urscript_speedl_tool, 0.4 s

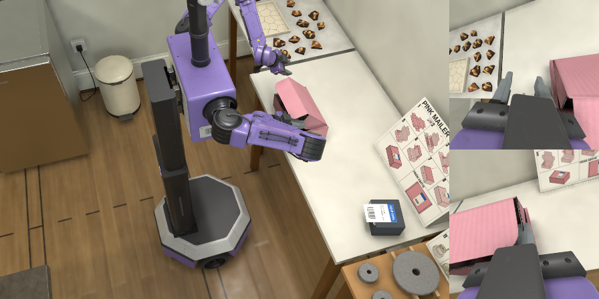R 314 1503 1195, 89 38 24, 24 5 -97, 2. L 273 1456 1487, 59 71 39, 11 40 -91, 48. Base. Camera 1626, 0 82 58, 100 1 0

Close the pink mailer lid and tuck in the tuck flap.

speedl(in_tool([0.000, 0.000, 0.000, 0.00, 0.00, 0.00]), a=5) # right
rq_move(255) # right
speedl(in_tool([0.090, 0.045, -0.099, -0.68, -0.57, 1.14]), a=5) # left
rq_move(37) # left
set_base([0.000, 0.000, 0.000])
